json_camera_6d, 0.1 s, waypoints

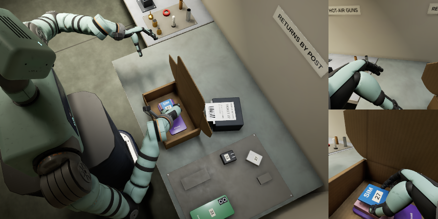R 21 -6 1057, -21 -18 96, 91 -39 13, 28, tips 13 10 105, 13 64 106, 5 37 57. L -66 -258 1040, 59 65 48, -59 75 -29, 81, tips 13 10 103, 18 -89 104, 3 -89 105. Base. Camera 1019, -3 -38 -92
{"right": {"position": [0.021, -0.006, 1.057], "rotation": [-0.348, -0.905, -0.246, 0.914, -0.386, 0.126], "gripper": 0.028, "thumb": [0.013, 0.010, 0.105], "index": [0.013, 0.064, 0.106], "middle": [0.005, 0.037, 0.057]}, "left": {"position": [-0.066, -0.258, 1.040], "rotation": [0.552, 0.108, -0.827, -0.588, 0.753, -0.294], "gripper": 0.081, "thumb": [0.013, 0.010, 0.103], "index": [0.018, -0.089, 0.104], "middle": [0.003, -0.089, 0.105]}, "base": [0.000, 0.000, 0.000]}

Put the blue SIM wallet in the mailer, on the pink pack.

{"right": {"position": [0.021, -0.002, 1.066], "rotation": [-0.348, -0.905, -0.247, 0.914, -0.386, 0.127], "gripper": 0.013, "thumb": [0.013, 0.012, 0.105], "index": [0.013, 0.063, 0.106], "middle": [0.005, 0.037, 0.057]}, "left": {"position": [-0.066, -0.258, 1.040], "rotation": [0.550, 0.116, -0.827, -0.592, 0.753, -0.288], "gripper": 0.081, "thumb": [0.013, 0.010, 0.103], "index": [0.018, -0.089, 0.104], "middle": [0.003, -0.089, 0.105]}, "base": [0.001, 0.000, 0.001]}
